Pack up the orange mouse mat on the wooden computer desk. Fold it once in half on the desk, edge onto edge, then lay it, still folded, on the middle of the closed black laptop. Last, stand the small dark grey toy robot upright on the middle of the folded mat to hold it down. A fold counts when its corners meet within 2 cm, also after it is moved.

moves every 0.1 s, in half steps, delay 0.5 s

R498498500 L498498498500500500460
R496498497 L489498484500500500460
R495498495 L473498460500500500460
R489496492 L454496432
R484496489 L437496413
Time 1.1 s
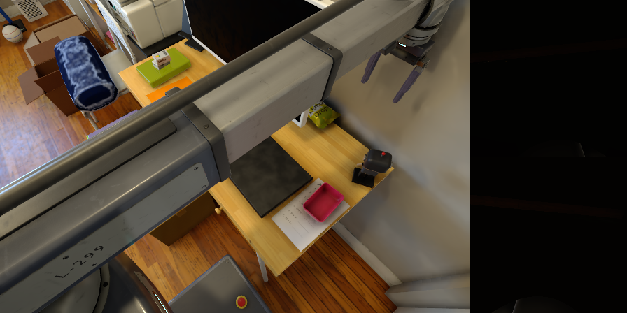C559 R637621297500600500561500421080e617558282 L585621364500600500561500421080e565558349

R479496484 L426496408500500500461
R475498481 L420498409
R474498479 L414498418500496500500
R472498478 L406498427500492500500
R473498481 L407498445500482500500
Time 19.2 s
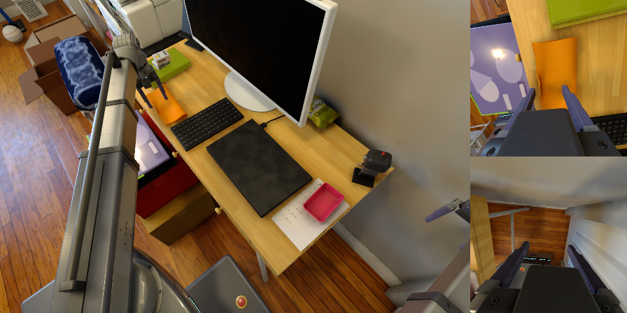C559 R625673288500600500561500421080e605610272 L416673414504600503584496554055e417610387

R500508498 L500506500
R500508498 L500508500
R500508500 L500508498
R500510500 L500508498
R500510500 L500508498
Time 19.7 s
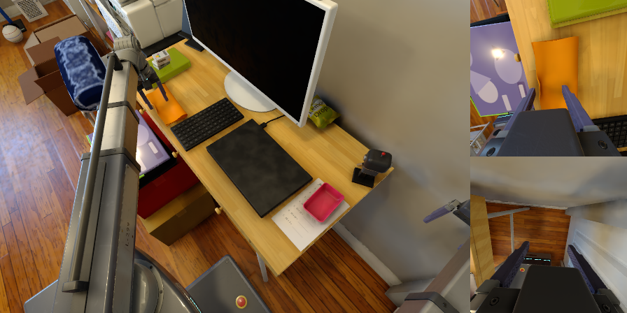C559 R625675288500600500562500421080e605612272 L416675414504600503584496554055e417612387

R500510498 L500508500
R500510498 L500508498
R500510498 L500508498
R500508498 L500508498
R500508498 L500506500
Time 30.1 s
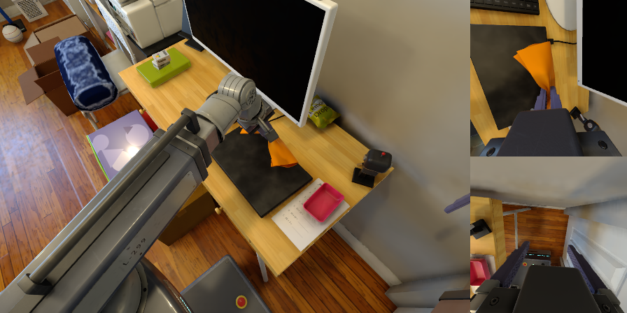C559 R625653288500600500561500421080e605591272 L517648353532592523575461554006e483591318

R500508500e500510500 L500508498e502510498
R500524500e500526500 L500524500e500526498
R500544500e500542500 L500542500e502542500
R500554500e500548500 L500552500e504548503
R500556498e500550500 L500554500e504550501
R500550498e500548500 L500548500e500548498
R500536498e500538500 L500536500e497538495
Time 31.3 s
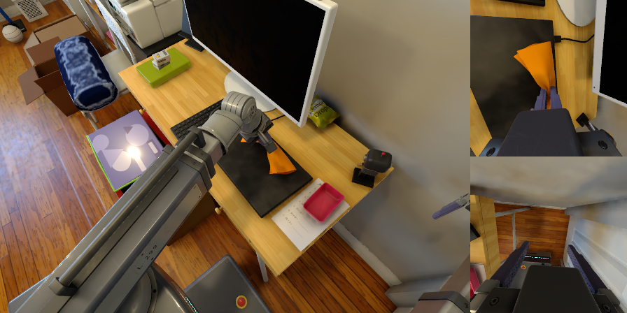C559 R625666288500600500562500421080e605603272 L517662353532592523575461554006e483603318

hold
L487504491497498506500
L477512483491498513500
L466518475486498522500
L465518473481500525500
L465516473480500529500
L470510476481500527500
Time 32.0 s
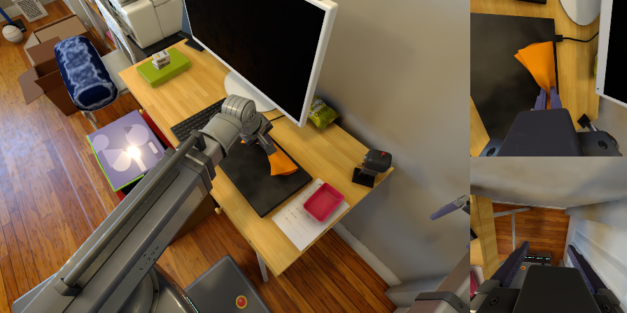C559 R625668288500600500561500421080e605605272 L516663353532592522575461554006e483605318

L479506482483500523500
L484502489487500516500
L491500494492500509500
hold
L500498500500500502500
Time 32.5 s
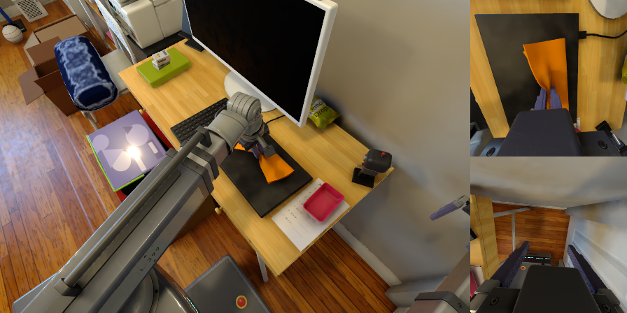C559 R625668288500600500561500421080e605605272 L509667347513599510580484558006e485605320

L500498500500500502500
hold
hold
hold
R498502500 L500502500
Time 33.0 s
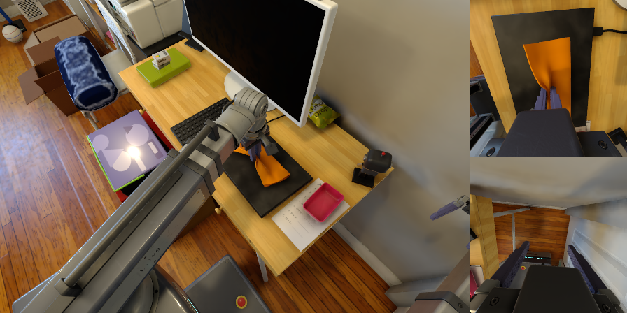C559 R625668288500600500561500421080e605605272 L506668345504600502581495559006e489605323

R498512500e500514500 L500512500e500514500
R500522500e500524500 L500522498e500524500
R500524500e500524500 L500522498e500524498
L500512500
hold
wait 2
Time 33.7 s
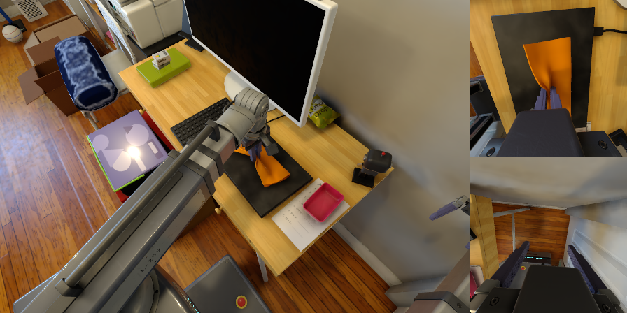C559 R625669288500600500561500421080e605606272 L506669345503600502581496559006e490606323

R500498498 L498498498500500500514
L493498495
L489498492500500500528
L486498489
L486498489500500500531
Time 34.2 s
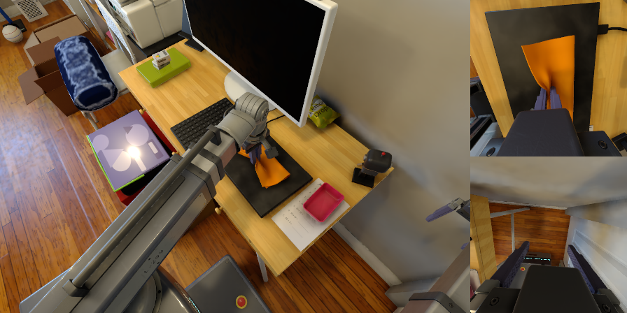C559 R625672288500600500561500421080e605609272 L506672345503600502581496559006e490609323

L484498489
L484498489500500500527
L484498489
L488498489
L491498492
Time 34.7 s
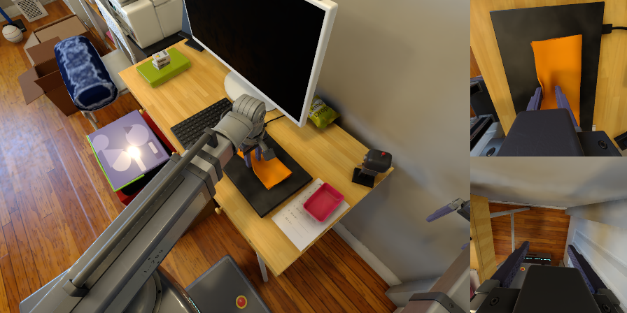C559 R625672288500600500562500421080e605609272 L504672344503600502581496559030e488609322

hold
hold
hold
R500494500 L500496500
R500486500e500486500 L500486500e502486500
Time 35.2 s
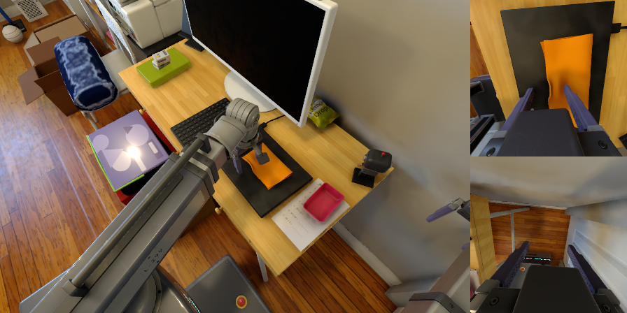C559 R625672288500600500561500421080e605609272 L501672341503600502581496559062e485609319

R500470500e500472500 L500470500e502472500
R500454500e500460500 L500454500e500460500
R498442500e500452500 L500442498e500452498
R498436500e500450500 L500436498e500450498
R500436500e500452500 L500436500e500452498
R500436500e500452500 L500436500e500452500
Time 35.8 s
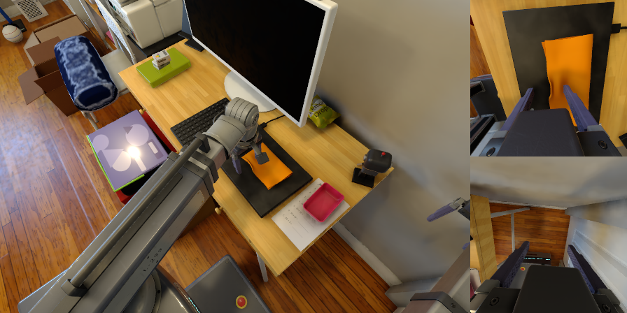C559 R625670288500600500561500421080e605608272 L500670341503600502581496559062e484608319

R500436498e500452500 L498436500e500452500
R500436498e500452500 L498436500e500452500
R500436498e500452500 L500436500e500452500
R500438500e500452500 L500438500e502452500
R498438500e500452500 L500438498e502452500
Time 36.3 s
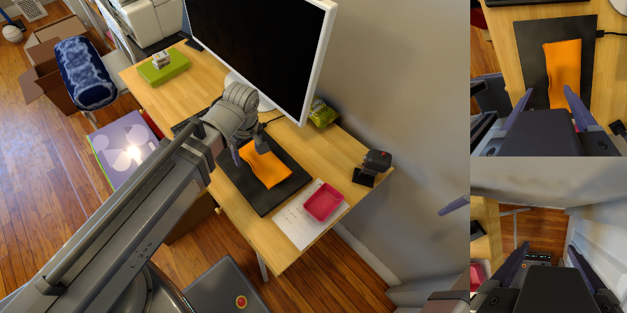C559 R625658288500600500561500421080e605597272 L500658341504600502581496559062e484597319

R500446500e500452500 L498446498e502452500
R500460500e500462500 L500460500e502462500
R500478500e500480500 L500478500e502480500
hold
hold
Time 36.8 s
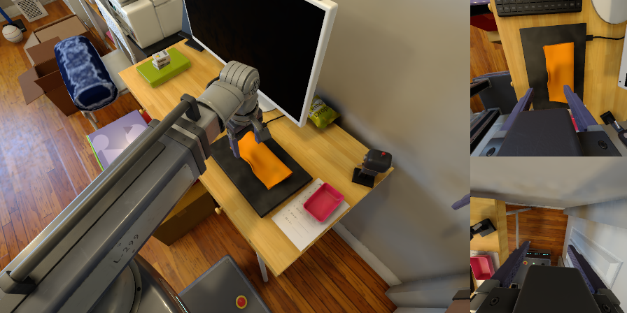C559 R625646288500600500561500421080e605584272 L500646341504600502581496559062e484584319

L527498497500496500510
L556498493500490500500
L587498490500486502500
L600498489498484502500
L608498488498482500500
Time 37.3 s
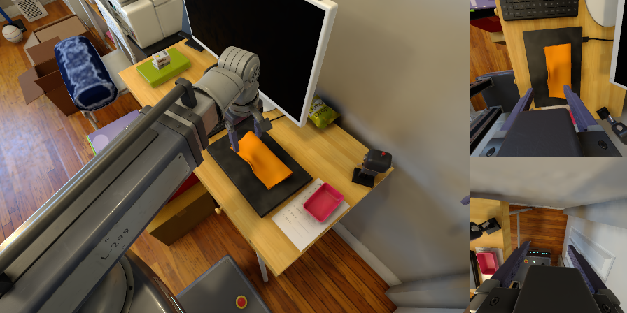C559 R625639288500600500561500421080e605577272 L500639341503600502581496559062e484577319

L608498488498482500500
L609498486500482500500
L611498487500482500500
L608498488498482500500
L608498488498482500500
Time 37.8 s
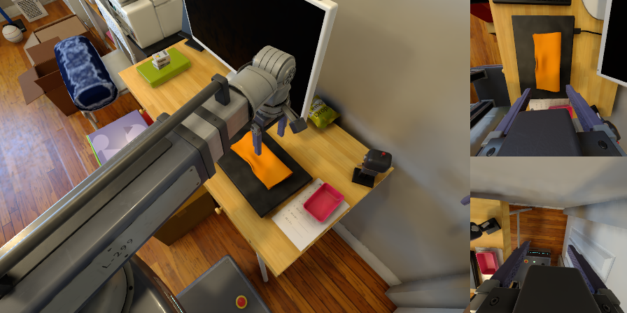C559 R625640288500600500561500421080e605577272 L518639339502600502575497566072e497577319

L608498488498482500500
L609498486500482500500
L608498488498482500500
L606498488498482500500
L608498488498482500500
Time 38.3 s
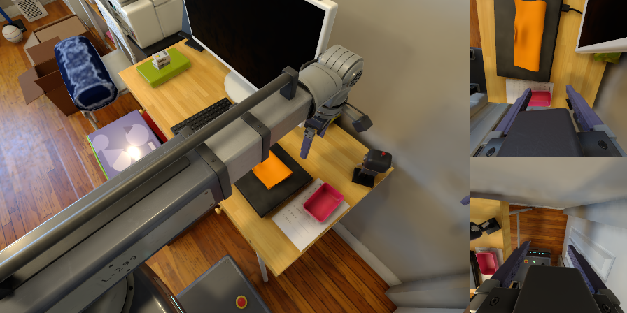C559 R625640288500600500561500421080e605577272 L545640337501600501563498577072e522577320

L606498488500482500500
L587498490500486500500
L560498493500490500500
L529498496
hold
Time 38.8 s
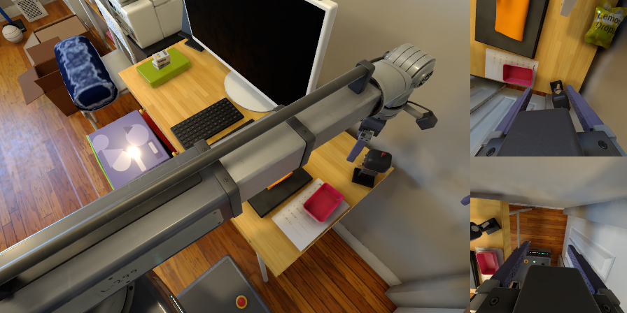C559 R625640288500600500561500421080e605577272 L572640334500600500550500586072e548577320

hold
hold
hold
hold
R498506500e500510500 L500506500e500510502
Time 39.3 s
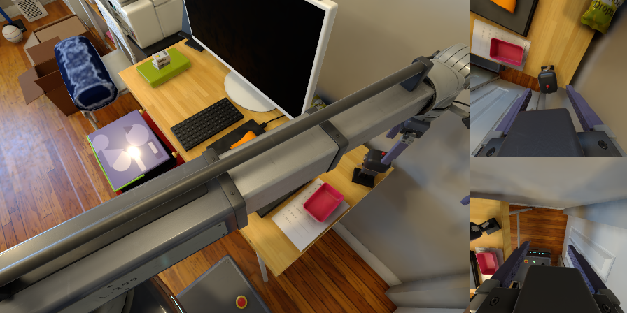C559 R625640288500600500562500421080e605577272 L588640332499600500542500591072e566577320

R498522500e500524500 L500522500e500524500
R498542500e500540500 L498542500e500540500
R500554500e500548500 L498554500e500548500
R500562500e500550500 L498562500e500550500
R500560498e500548500 L500560500e500548500
R498558498e500548500 L498558500e500548500
